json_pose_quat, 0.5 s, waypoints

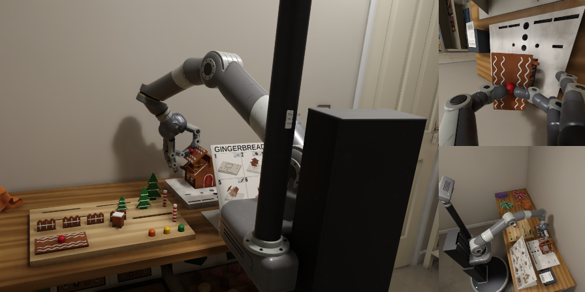R 748 72 173, 7 -61 -79, -10 78 -62, 11, tips 0 -21 158, 30 96 176, 0 14 160, -30 95 176. Base. Camera -630 497 594, 90 -36 -26, -35 -93 7
{"arm": {"position": [0.748, 0.072, 0.173], "rotation": [0.015, -0.058, 0.943, -0.326], "gripper": 0.011, "thumb": [0.000, -0.021, 0.158], "index": [0.030, 0.096, 0.176], "middle": [0.000, 0.014, 0.160], "ring": [-0.030, 0.095, 0.176]}, "base": [0.000, 0.000, 0.000]}

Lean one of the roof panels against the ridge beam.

{"arm": {"position": [0.756, 0.067, 0.135], "rotation": [0.020, -0.060, 0.942, -0.328], "gripper": 0.000, "thumb": [0.000, -0.015, 0.155], "index": [0.030, 0.095, 0.176], "middle": [0.000, 0.004, 0.155]}}
